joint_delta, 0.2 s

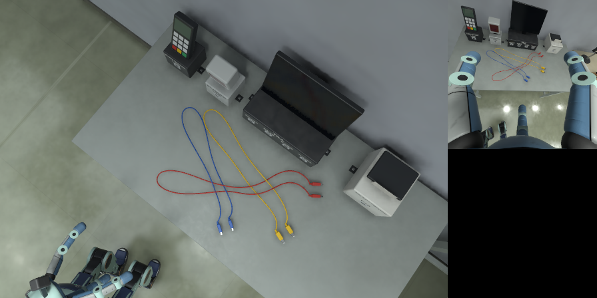R joints 44 -38 125 26 34 79, 307 -202 479, 72 -42 -56, -60 -77 -20, 142, tips 0 -82 147, 71 41 147, -71 41 147. Torso joints 274. Base. Camera 490 -414 1199, 15 7 -99, 31 -95 -2

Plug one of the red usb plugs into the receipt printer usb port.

Rt500501500i499500500m501500500
